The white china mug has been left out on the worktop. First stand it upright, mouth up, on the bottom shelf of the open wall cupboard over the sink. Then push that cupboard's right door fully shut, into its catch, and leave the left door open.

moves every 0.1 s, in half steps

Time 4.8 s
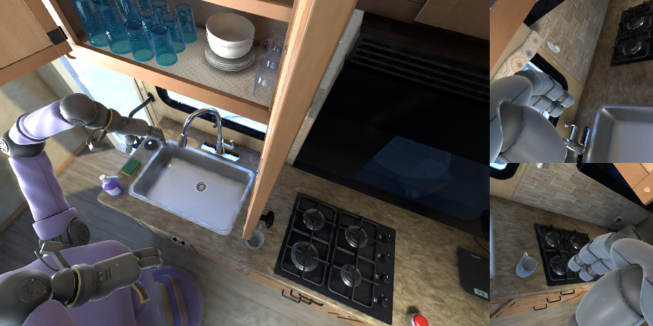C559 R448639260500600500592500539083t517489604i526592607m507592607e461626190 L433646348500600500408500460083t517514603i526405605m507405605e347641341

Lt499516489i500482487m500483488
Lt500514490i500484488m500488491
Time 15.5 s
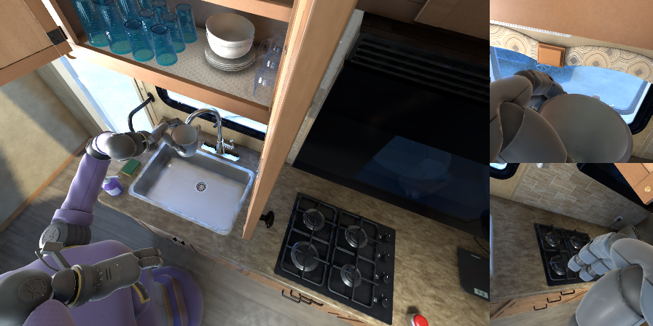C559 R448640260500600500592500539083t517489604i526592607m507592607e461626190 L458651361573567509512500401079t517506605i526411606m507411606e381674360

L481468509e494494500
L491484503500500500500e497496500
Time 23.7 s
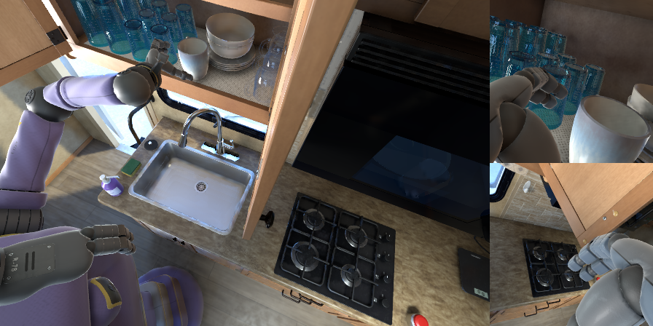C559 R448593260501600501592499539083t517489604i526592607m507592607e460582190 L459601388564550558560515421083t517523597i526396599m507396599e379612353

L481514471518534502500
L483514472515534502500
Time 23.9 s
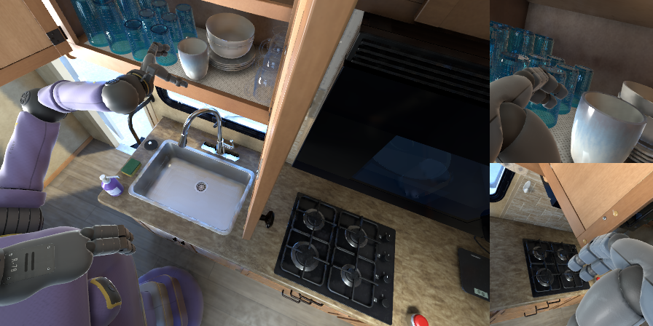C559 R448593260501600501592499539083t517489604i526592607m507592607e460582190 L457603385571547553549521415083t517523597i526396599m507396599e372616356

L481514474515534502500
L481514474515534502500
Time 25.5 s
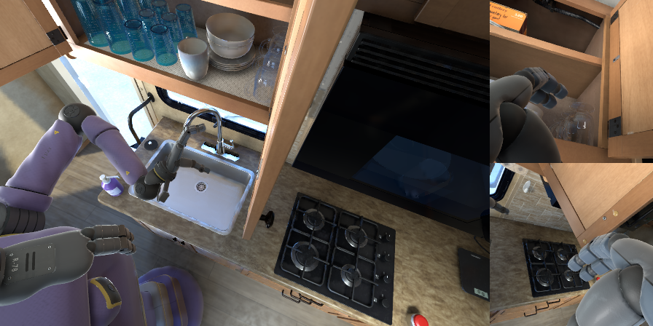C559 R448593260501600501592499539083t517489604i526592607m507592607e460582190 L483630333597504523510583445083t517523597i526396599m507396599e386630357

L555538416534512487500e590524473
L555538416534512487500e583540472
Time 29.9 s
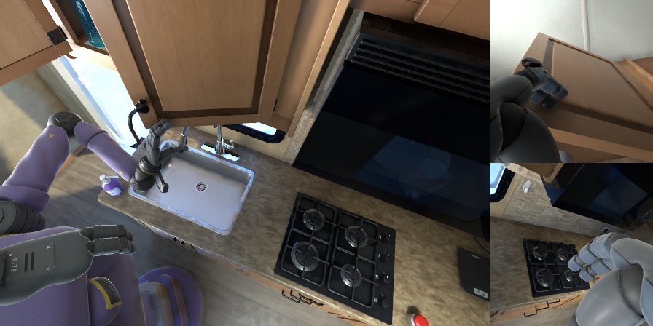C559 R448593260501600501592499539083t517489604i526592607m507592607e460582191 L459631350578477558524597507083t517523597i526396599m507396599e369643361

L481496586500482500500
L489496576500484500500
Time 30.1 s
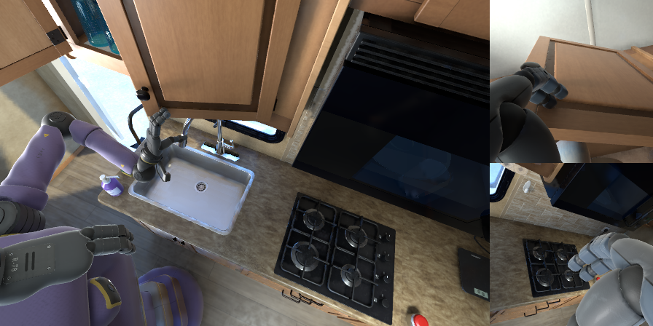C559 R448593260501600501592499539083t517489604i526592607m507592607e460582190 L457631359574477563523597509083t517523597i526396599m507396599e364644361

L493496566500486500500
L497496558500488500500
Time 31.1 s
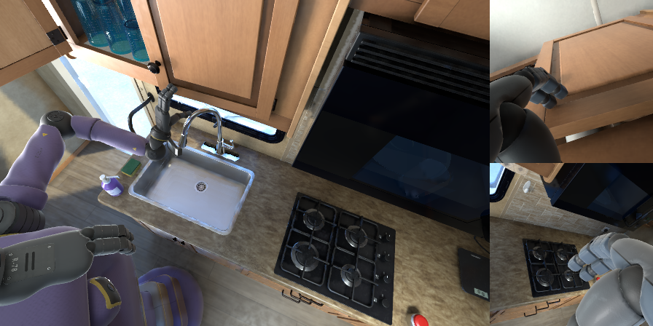C559 R448593260501600501592499539083t517489604i526592607m507592607e460582190 L458631383563476574522597513083t517523597i526396599m507396599e363643361

L502496517500498500500
L502496514500498500500
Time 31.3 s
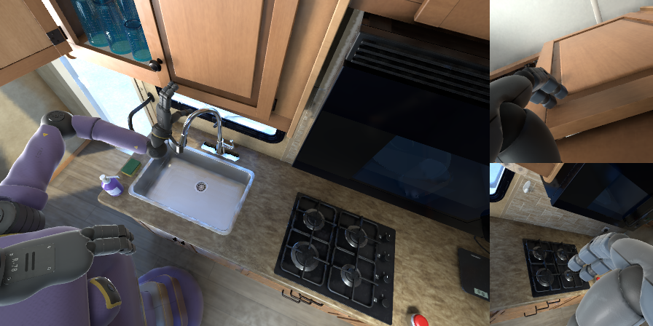C559 R448593260501600501592499539083t517489604i526592607m507592607e460582190 L458631385563476574522597513083t517523597i526396599m507396599e364643361

L504496513500496500500
L504496513
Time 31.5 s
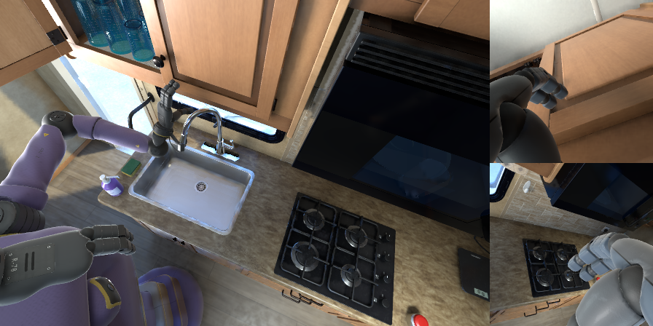C559 R448593260501600501592499539083t517489604i526592607m507592607e460582190 L459631387561476575522597513083t517523597i526396599m507396599e365643361

L502496511
L500496506
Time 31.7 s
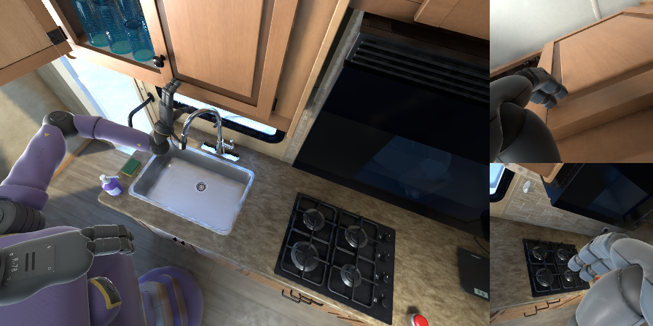C559 R448593260501600501592499539083t517489604i526592607m507592607e460582190 L459631389561476575522597513083t517523597i526396599m507396599e365643361

hold
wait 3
L499498496
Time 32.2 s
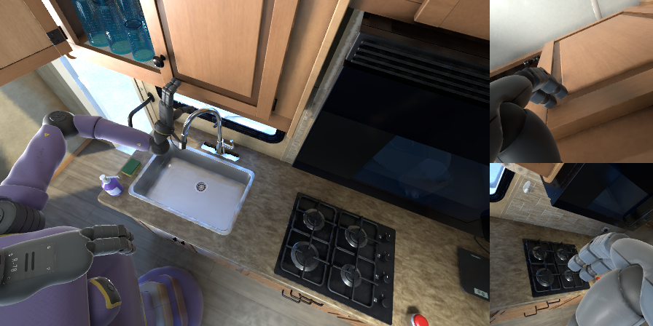C559 R448593260501600501592499539083t517489604i526592607m507592607e460582190 L459631389561476575522597513083t517523597i526396599m507396599e365643361

L499498493
hold
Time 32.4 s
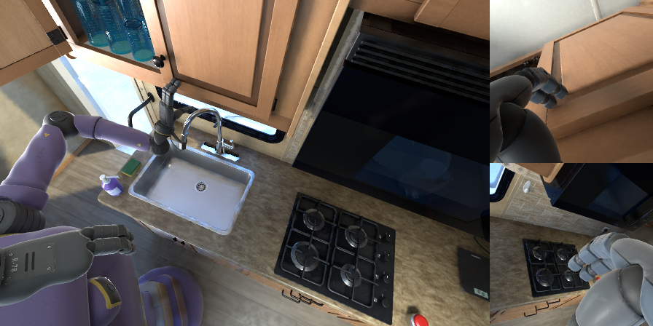C559 R448593260501600501592499539083t517489604i526592607m507592607e460582190 L459631388561476575522597513083t517523597i526396599m507396599e365643361

L499496496
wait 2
L498504477
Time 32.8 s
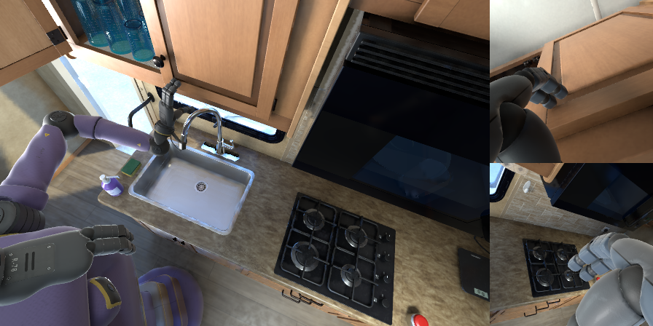C559 R448593260501600501592499539083t517489604i526592607m507592607e460582190 L459631388561476575522597513083t517523597i526396599m507396599e365643361

L499512457
L499522441
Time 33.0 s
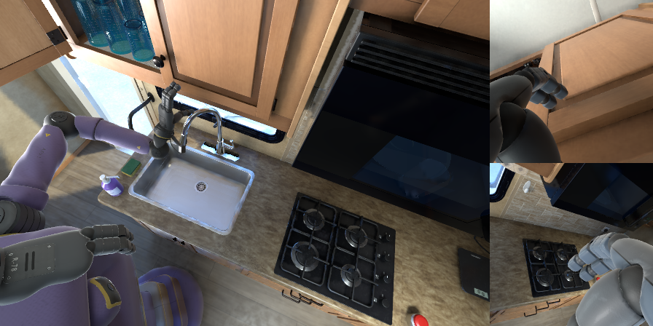C559 R448593260501600501592499539083t517489604i526592607m507592607e460582190 L459633385561476575522597513083t517523597i526396599m507396599e366644361

L498526431
L500526426e527506500
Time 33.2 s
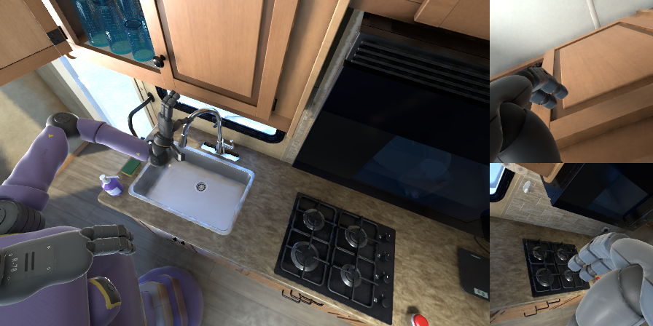C559 R448593260501600501592499539083t517489604i526592607m507592607e460582190 L459636378561476575522597513083t517523597i526396599m507396599e367645361

L500524432e527502500
L499518446
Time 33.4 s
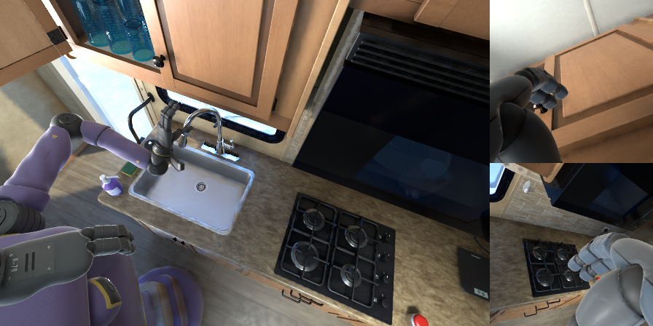C559 R448593260501600501592499539083t517489604i526592607m507592607e460582190 L459639370561476575522597513083t517523597i526396599m507396599e370645361

L499514460
L498506477
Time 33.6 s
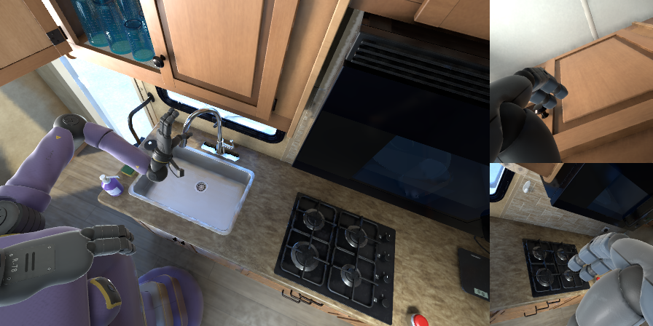C559 R448593260501600501592499539083t517489604i526592607m507592607e460582190 L459641366561476575522597513083t517523597i526396599m507396599e372646360

hold
hold
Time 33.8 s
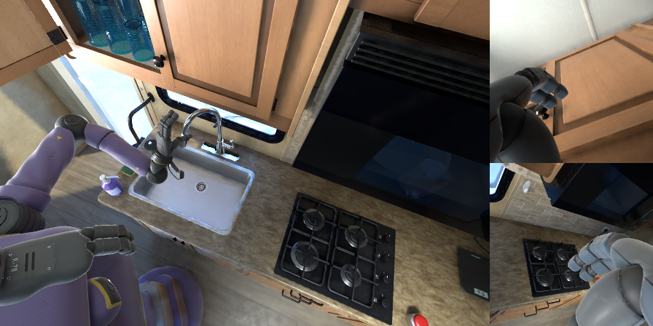C559 R448593260501600501592499539083t517489604i526592607m507592607e460582191 L459641365561476575522597513083t517523597i526396599m507396599e372646360

L499496496
hold
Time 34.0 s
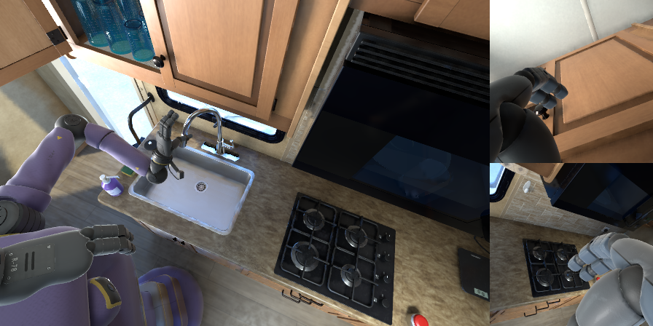C559 R448593260501600501592499539083t517489604i526592607m507592607e460582190 L459641366561476575522597513083t517523597i526396599m507396599e372646360

hold
hold
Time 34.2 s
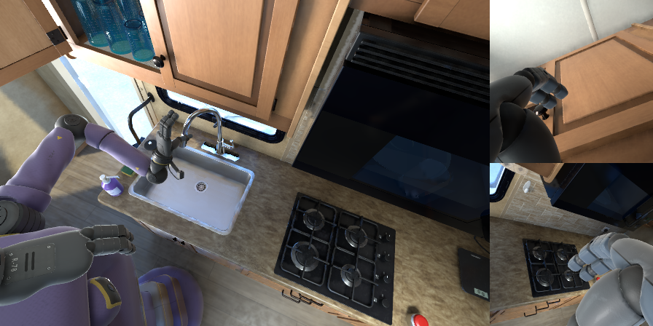C559 R448593260501600501592499539083t517489604i526592607m507592607e460582190 L459641365561476575522597513083t517523597i526396599m507396599e372646360

hold
hold
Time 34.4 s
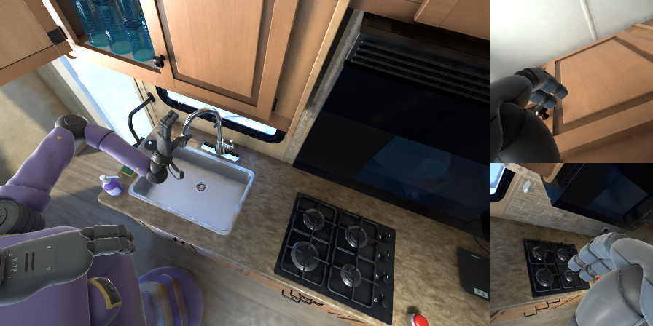C559 R448593260501600501592499539083t517489604i526592607m507592607e460582190 L459641365561476575522597513083t517523597i526396599m507396599e372646360

done
